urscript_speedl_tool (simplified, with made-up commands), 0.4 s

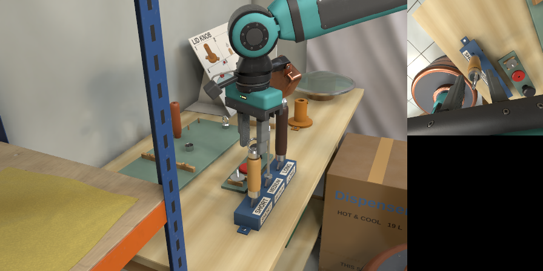R 77 366 699, 0 100 0, -62 0 79, 37. Camera 545, -3 44 90, 100 6 0

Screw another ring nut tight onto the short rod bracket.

speedl(in_tool([0.000, 0.001, 0.000, 0.00, 0.01, -2.10]), a=5)
rq_move(168)
